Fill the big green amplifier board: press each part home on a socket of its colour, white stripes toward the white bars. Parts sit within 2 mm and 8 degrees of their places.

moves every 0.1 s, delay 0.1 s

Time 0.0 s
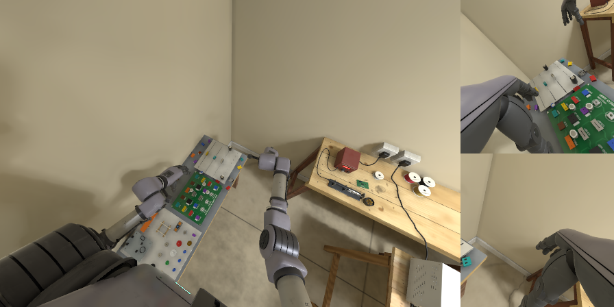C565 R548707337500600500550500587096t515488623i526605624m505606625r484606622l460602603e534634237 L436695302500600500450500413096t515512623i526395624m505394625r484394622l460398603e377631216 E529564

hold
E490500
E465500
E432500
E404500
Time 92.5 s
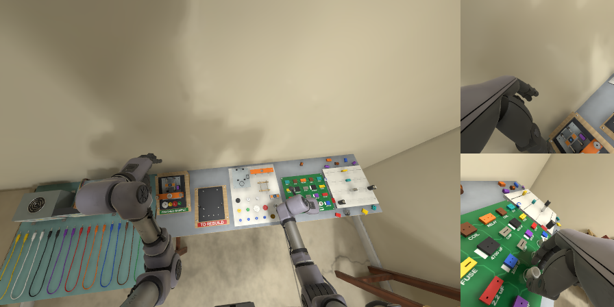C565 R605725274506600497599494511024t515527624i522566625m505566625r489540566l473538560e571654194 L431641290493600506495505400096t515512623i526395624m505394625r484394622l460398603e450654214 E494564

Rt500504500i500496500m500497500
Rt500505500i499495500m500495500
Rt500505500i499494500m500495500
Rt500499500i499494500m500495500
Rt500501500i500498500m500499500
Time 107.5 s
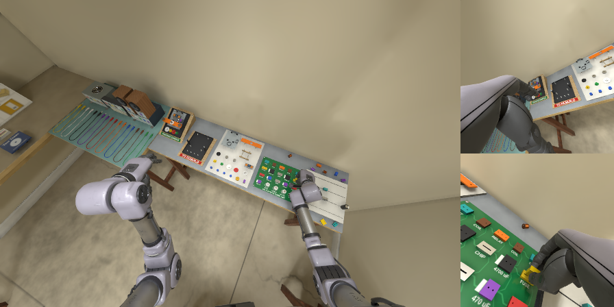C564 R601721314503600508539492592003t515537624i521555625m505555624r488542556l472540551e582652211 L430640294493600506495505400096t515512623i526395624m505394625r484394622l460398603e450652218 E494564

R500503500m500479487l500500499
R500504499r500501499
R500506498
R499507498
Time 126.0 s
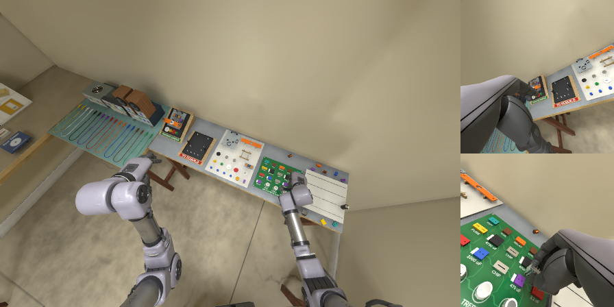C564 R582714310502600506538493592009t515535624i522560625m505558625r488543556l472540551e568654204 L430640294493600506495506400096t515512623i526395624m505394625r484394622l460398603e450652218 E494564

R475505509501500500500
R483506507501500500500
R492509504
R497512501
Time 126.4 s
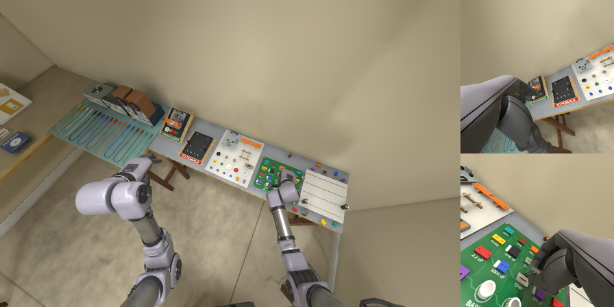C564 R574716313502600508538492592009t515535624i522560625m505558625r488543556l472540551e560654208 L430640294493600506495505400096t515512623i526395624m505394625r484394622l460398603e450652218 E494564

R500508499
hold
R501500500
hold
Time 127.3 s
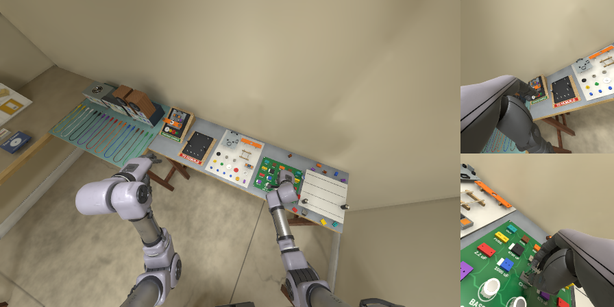C564 R574719313502600508535492593008t515536624i522560625m505558625r488543556l472540551e561654208 L430640294493600506495505400096t515512623i526395624m505394625r484394622l460398603e450652218 E494564

R500500500
Rm500473482r500501499l500500499
Rt512548467m500472482
R500500500500501500500
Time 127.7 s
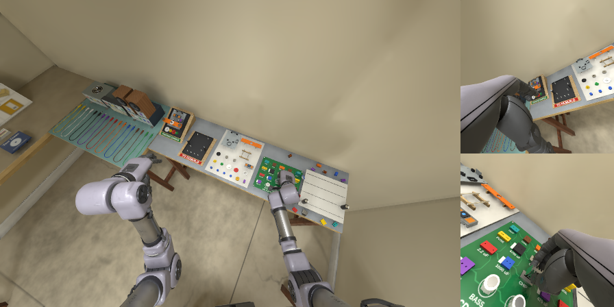C564 R574719313501600509531491595007t510537623i521558624m505559626r488543556l472540551e562654207 L430640294493600506495505400096t515512623i526395624m505394625r484394622l460398603e450652218 E494564

R499500501499504499500
R498500501497507498500
R498501501498505498500t514548466
R499502500
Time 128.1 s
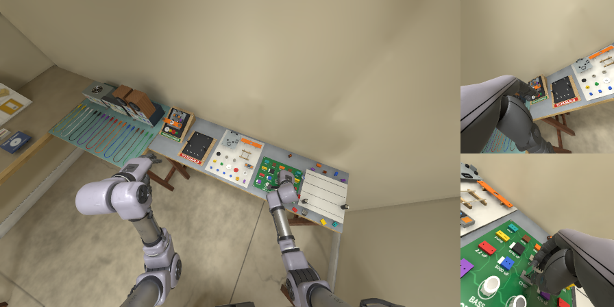C564 R574719313503600507536492593007t511537623i521558624m505558626r488543556l472540551e561654208 L430640294493600506495505400096t515512623i526395624m505394625r484394622l460398603e450652218 E494564

R500503499
R500504500
R500506499
R500507498
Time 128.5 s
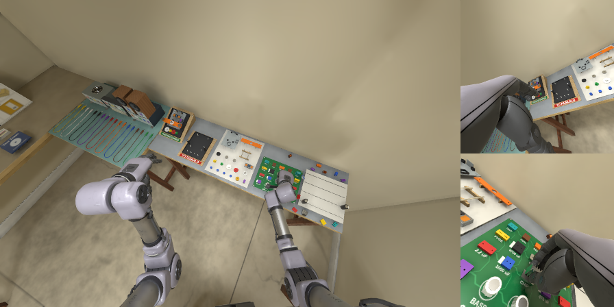C564 R573720313504600507538492592007t513537623i521558624m505558625r488543556l472540551e560654209 L430640294493600506495505400096t515512623i526395624m505394625r484394622l460398603e450652218 E494564

R500507498
hold
hold
hold
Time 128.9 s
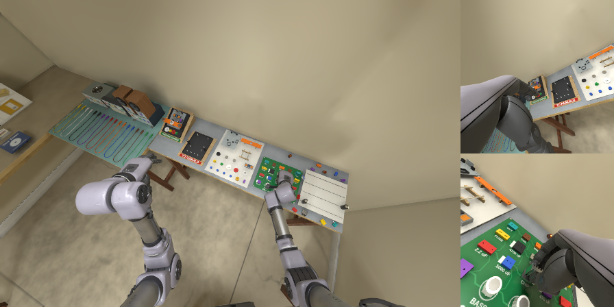C564 R573721313504600507538492592007t513537623i521558624m505558625r488543556l472540551e560654209 L430640294493600506495505400096t515512623i526395624m505394625r484394622l460398603e450652218 E494564

R500508497
R500510496
R499511496t513548467m500472481
R499512495
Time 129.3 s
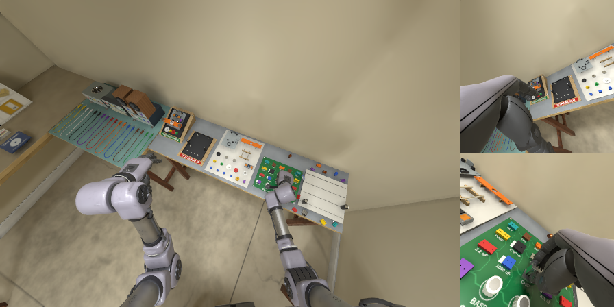C564 R574722313504600507538492592007t513537623i521559624m505558625r488543556l472540551e560654209 L430640294493600506495506400096t515512623i526395624m505394625r484394622l460398603e450652218 E494564

R499512495t509548466m500473483
R499514494
hold
R501513494498501500500
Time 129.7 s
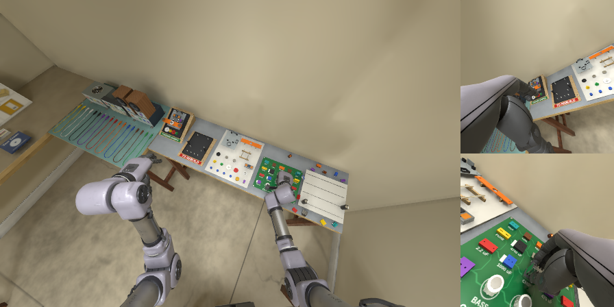C564 R573722313504600508537491592007t512537623i521559624m505558625r488543556l472540551e560654209 L430640294493600506495506400096t515512623i526395624m505394625r484394622l460398603e450652218 E494564

hold
hold
R501508495
R501504496
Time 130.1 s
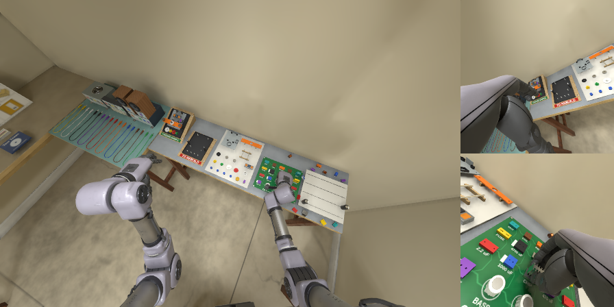C564 R573723313504600508538491592006t511537623i522559624m505558625r488543556l472540551e559654209 L430640294493600506495506400096t515512623i526395624m505394625r484394622l460398603e450652218 E494564

R501501498
R501499499
R501499500
hold
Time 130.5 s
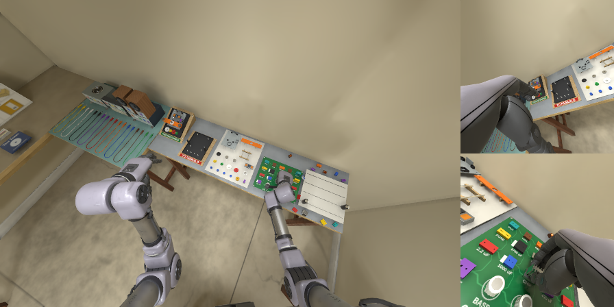C564 R573722313504600506538492592007t511538623i522559625m505559626r488543556l472540551e559654209 L430639294493600506495505400096t515512623i526395624m505394625r484394622l460398603e450652218 E494564

hold
Rt506527488i499486495m500485493
Rt501500500i500499500m500499500
Rt500499500i500501500m500500499
Rm500500499
Rt499501499i500500499m500500499
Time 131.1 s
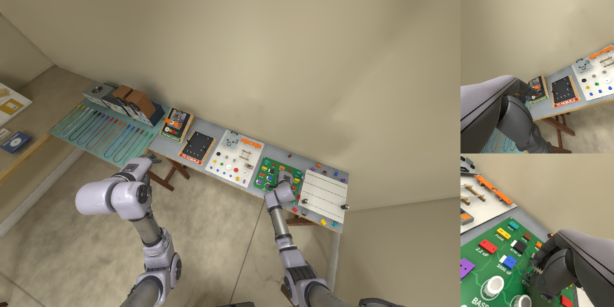C564 R573722313504600506538492592011t511535623i522560625m505561626r488543556l472540551e560654209 L430639294493600506495505400096t515512623i526395624m505394625r484394622l460398603e450652218 E494564

Rt499500500i500501500m500501500
Rt500496500i500505500m500504500
Rt502493500i501508500m500506499r500498504l500499504
Rt503494500i501505500m500504499r500499505
Rt503497501m500501500r500499505l500499504
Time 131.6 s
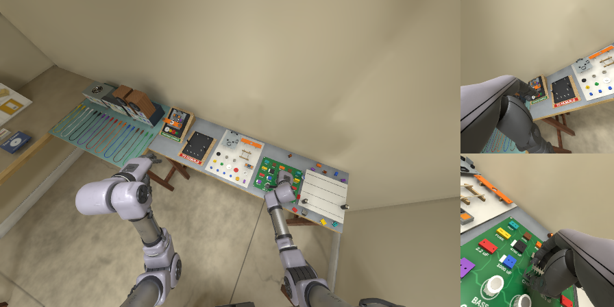C564 R573722313504600506538493592019t511531623i522566625m505565626r488543557l472540552e560654209 L430640294493600506495505400096t515512623i526395624m505394625r484394622l460398603e450652218 E494564

R500496500i500498500r500499505l500499504
R500489500m500499500r500499505l500499504
R501483500499500499500t501500500r500499504l500499503
R504479501498501497500
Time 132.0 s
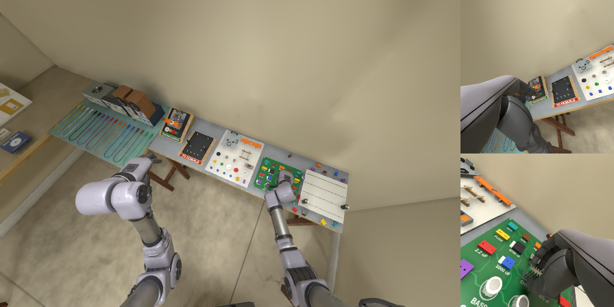C564 R573718313504600506538493592023t514528624i522566625m505566625r489541564l473538558e559654208 L430640294493600506495505400096t515512623i526395624m505394625r484394622l460398603e450652218 E494564

R511479503497502493500l500500501
R519483505496503490500
R528490506494504489500
R538494507493504486500
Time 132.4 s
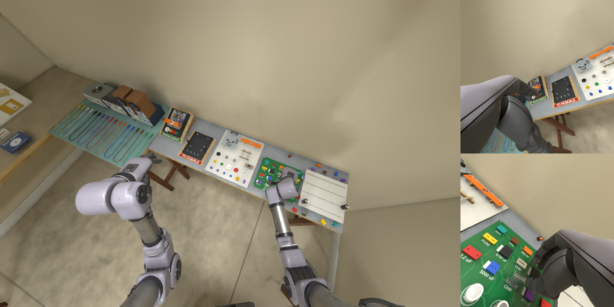C564 R578711314514599502540493591023t515528624i522566625m505566625r489540566l473538559e560654210 L430640294493600506495505400096t515512623i526395624m505394625r484394622l460398603e450652218 E494564

R544497509492504485500
R546501509492505485500
R543504509493505485500
R537508507493504486500
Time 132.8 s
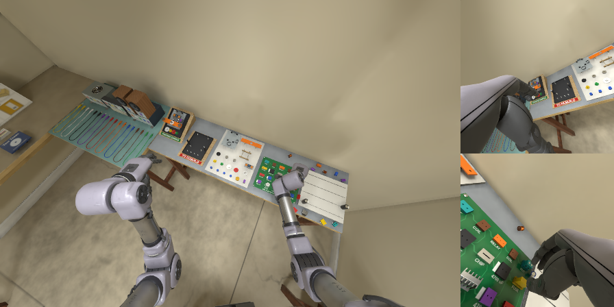C564 R598709317534593489545494589023t515528624i522566625m505566625r489540566l473538559e567653220 L430640294493600506495506400096t515512623i526395624m505394625r484394622l460398603e450652218 E494564

R528513505494503488500
R518517504496502490500
R509519502497501494500
R503518501498501497500
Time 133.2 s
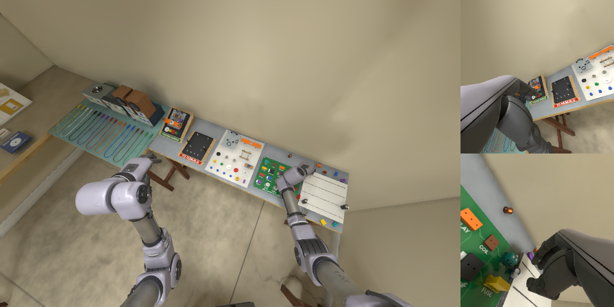C564 R611714320550584479548493587023t515528624i522566625m505566625r489540566l473538559e570651231 L430640294493600506495506400096t515512623i526395624m505394625r484394622l460398603e450652218 E494564

R501512500
R499506500
hold
hold
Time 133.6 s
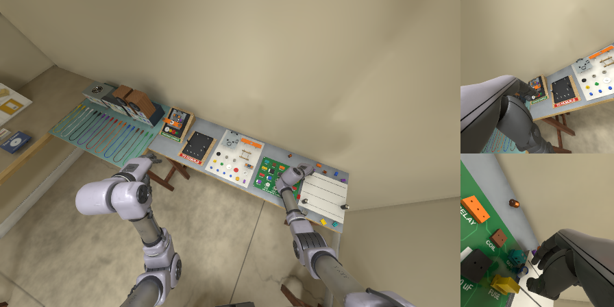C564 R612720320552582477549493587023t515528624i522566625m505566625r489540566l473538559e570650234 L430640294493600506495505400096t515512623i526395624m505394625r484394622l460398603e450652218 E494564

hold
R500501501501502498500
R501504502502504497500
R500508502
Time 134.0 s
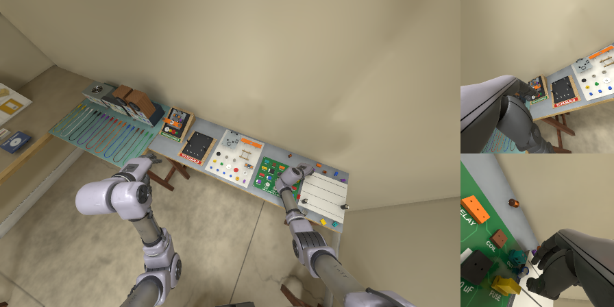C564 R612720320553582477550491586023t515528624i522566625m505566625r489540566l473538559e569650235 L430640294493600506495505400096t515512623i526395624m505394625r484394622l460398603e450652218 E494564

R500512501500501499500
R500512500
R500509500
R499506498
